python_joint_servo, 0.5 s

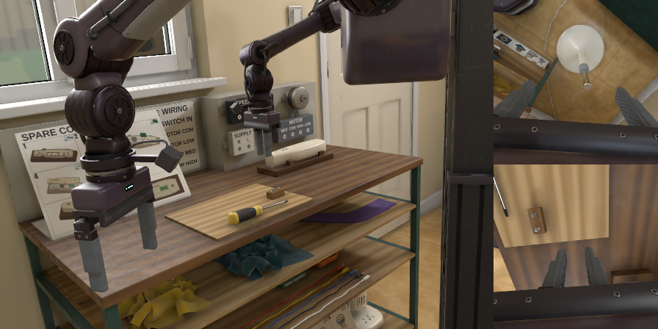R joints 85 60 -106 108 -71 -9 78, 420 -272 877, 0 0 -100, 86 -51 0, 24. L joints -34 102 9 101 -63 5 107, 382 481 913, 0 0 -100, 0 100 0, 110. Torso joints 778. Base. Camera 17 939 1182, 34 -90 -26, -94 -33 -8
right.servo_j([1.476, 1.041, -1.853, 1.883, -1.232, -0.159, 1.354])
right.gripper.move(0.024)
left.servo_j([-0.588, 1.784, 0.158, 1.763, -1.106, 0.093, 1.865])
left.gripper.move(0.110)
torso.move(0.778)
base.move(0.000, 0.000, 0.000)

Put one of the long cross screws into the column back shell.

right.servo_j([1.388, 0.860, -1.862, 1.940, -1.201, -0.264, 1.580])
left.servo_j([-0.591, 1.785, 0.159, 1.764, -1.103, 0.093, 1.867])
torso.move(0.779)
